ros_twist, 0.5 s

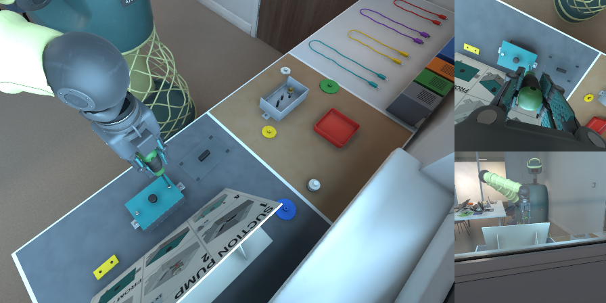R 709 -387 223, 0 0 -100, 7 100 0, 31. Camera 960 -454 645, -28 37 -89, 80 60 -1

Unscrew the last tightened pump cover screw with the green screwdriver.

twist: {linear: {x: -0.009, y: 0.072, z: 0.050}, angular: {x: -0.02, y: -0.10, z: -0.48}}
gripper: {position: 0.027}
